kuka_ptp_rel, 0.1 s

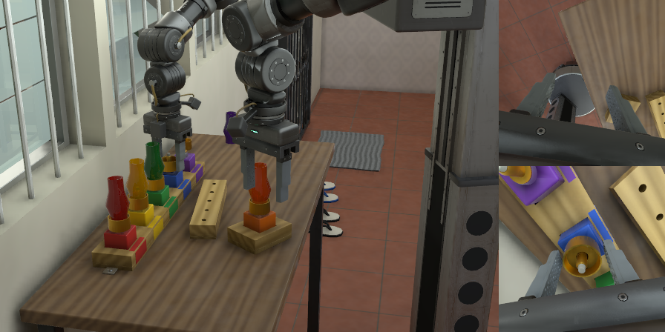R joints 70 9 -109 56 -60 -5 -90, 562 -143 886, 0 0 -100, -76 65 0, 55. L joints 88 55 -115 118 -67 -13 7, 409 369 1031, 0 0 -100, 60 -80 0, 67. Torso joints 945. Base. Camera 579 1465 1511, -12 -92 -37, -99 13 -1

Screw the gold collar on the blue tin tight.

R: PTP_REL {A1 1.19, A2 -0.29, A3 -3.15, A4 1.25, A5 1.96, A6 1.39, A7 -9.51}
L: PTP_REL {A1 0.01, A2 -0.02, A3 0.00, A4 0.03, A5 -0.02, A6 -0.01, A7 0.05}
